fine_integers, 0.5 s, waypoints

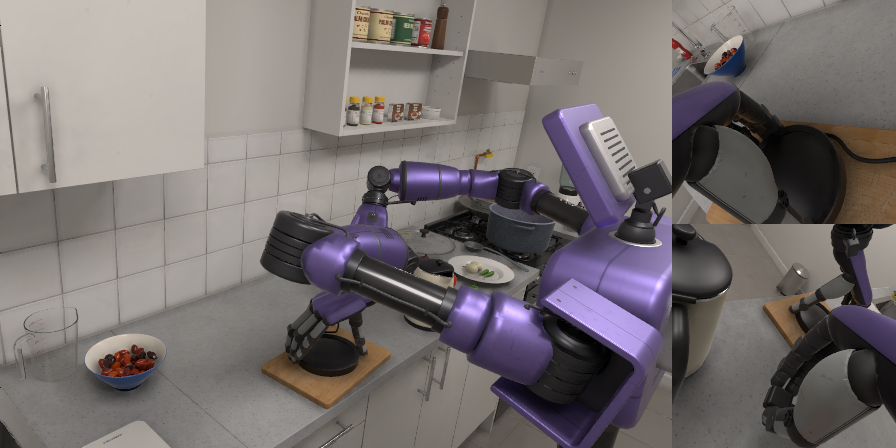R 794 -125 116, 0 1 -100, -53 85 1, 31, tips 27 53 217, 36 110 220, 7 111 219, -22 105 213, -48 109 191. L 664 224 44, 3 2 -100, -62 -79 -3, 168, tips 26 19 216, 36 -177 220, 7 -184 220, -22 -178 213, -49 -177 182. Camera -146 1219 875, 60 -72 -34, -74 -66 10
79358,-12548,11560,8710,-30180,-95,3138,2668,5283,21728,3637,10956,21956,728,11125,21926,-2163,10505,21277,-4816,10858,19097,66419,22374,4428,-29452,10183,-295,16800,2569,1915,21587,3605,-17719,21989,720,-18351,21995,-2157,-17834,21271,-4929,-17675,18217

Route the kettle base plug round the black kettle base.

79421,-12528,11549,8690,-30186,-104,1639,2894,6698,21407,3582,9909,21665,682,10577,21715,-2163,10504,21281,-4816,10855,19099,66337,22389,4054,-29497,10200,-147,16800,2580,2666,21271,3678,-18523,21641,742,-19098,21521,-2162,-18786,21077,-4933,-18535,17638
